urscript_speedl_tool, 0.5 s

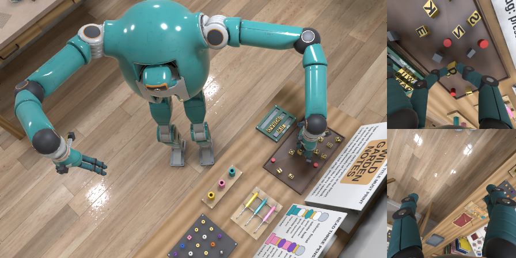R -500 1022 383, 0 100 0, 100 0 0, 126, tips 0 -75 146, 12 74 147, -12 74 147. L 286 1300 539, -2 100 5, 15 5 -99, 58, tips 0 17 145, 12 -103 128, -12 -12 147. Base. Camera 1361, -11 89 45, 99 12 0

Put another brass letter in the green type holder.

speedl(in_tool([0.000, 0.000, 0.000, 0.00, 0.00, 0.00]), a=5) # right
rq_move(0) # right
set_thumb([0.000, 0.000, 0.000]) # right
set_index([0.000, 0.000, 0.000]) # right
set_middle([0.000, 0.000, 0.000]) # right
speedl(in_tool([-0.023, -0.089, -0.011, -0.02, 0.10, 1.93]), a=5) # left
rq_move(167) # left
set_thumb([0.000, 0.000, 0.000]) # left
set_index([0.000, 0.000, 0.000]) # left
set_middle([0.000, 0.000, 0.000]) # left
set_base([0.000, 0.000, 0.000])
